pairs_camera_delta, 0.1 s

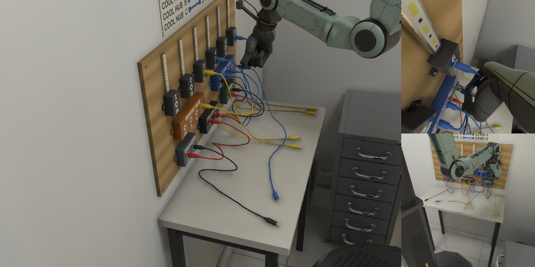R 149 -221 1436, -45 88 15, 35 2 94, 0, tips 22 45 129, 24 68 131, 8 54 75, -14 52 67. Base. Camera 780, -6 -85 -53

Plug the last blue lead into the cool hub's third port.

position x=-4 y=-1 z=+2 rotation rx=+0.0 ry=+0.2 rz=-0.3 thumb thumb_x=+2 thumb_y=+10 thumb_z=-5 index index_x=+2 index_y=-10 index_z=-6 middle middle_x=+0 middle_y=+0 middle_z=+0 ring ring_x=+0 ring_y=+0 ring_z=+0 | base forward=+0 left=+0 turn_left=+0.0
